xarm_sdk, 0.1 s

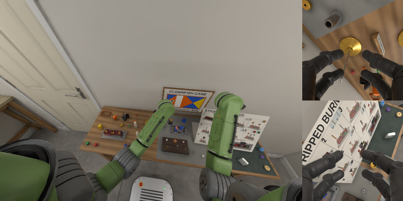R 465 -385 301, 20 -46 -86, -92 -40 1, 28, tips 18 -23 147, 18 22 146, -18 23 146, -18 -23 146. L 501 21 175, 25 20 -95, -87 48 -13, 29, tips 18 22 147, 18 -22 147, -18 -22 146, -18 23 146. Base. Camera 111 9 832, 66 8 -75, 13 -99 0
right.set_servo_cartesian([464.9, -384.7, 301.1, 179.6, -30.3, -66.1])
right.set_gripper_position(189)
right.move_thumb(18.4, -22.5, 146.8)
right.move_index(18.4, 21.5, 146.2)
right.move_middle(-18.4, 23.1, 146.5)
right.move_ring(-18.4, -23.2, 146.2)
left.set_servo_cartesian([500.9, 21.0, 175.4, -172.1, 16.9, -116.8])
left.set_gripper_position(193)
left.move_thumb(18.3, 22.1, 146.9)
left.move_index(18.4, -22.5, 146.7)
left.move_middle(-18.4, -22.3, 146.4)
left.move_ring(-18.4, 22.7, 146.2)
base.move(0.0, 0.0, 0.0)

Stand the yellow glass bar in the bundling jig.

right.set_servo_cartesian([464.8, -384.9, 301.1, 179.7, -30.3, -66.1])
right.set_gripper_position(194)
right.move_thumb(18.4, -23.4, 146.7)
right.move_index(18.4, 21.7, 146.3)
right.move_ring(-18.4, -23.1, 146.2)
left.set_servo_cartesian([500.7, 81.7, 175.2, -171.7, 15.7, -101.7])
base.move(0.0, -0.1, 0.0)
